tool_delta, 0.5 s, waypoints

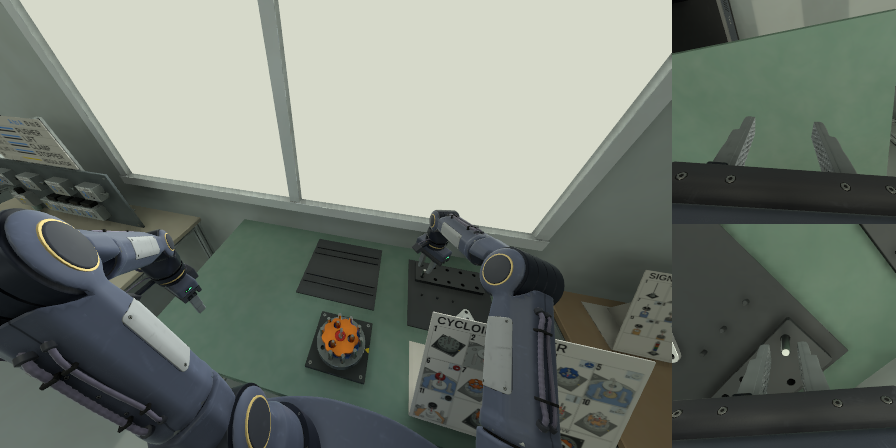R 334 668 532, -1 100 0, -55 0 84, 28. L -406 580 336, 0 100 0, -87 0 49, 60. Base. Camera 762, 0 65 76, 100 0 0

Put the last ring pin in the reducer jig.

R488501502501499501500 L500500500 B500500500
